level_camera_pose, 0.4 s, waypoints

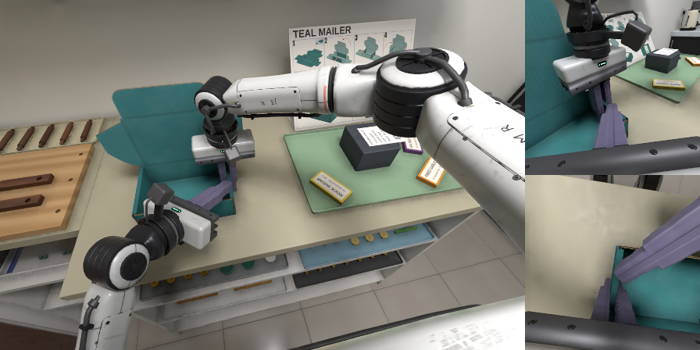R -85 487 372, -1 100 0, -98 -1 -21, 9. L -85 423 320, 43 42 80, 89 -4 -45, 0. Base. Head -12 50. Camera 1346, 0 76 65, 100 0 0
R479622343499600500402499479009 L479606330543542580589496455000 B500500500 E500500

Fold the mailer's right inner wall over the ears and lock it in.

R479622344500600500402500479030 L477601329545550574587495450000 E501500
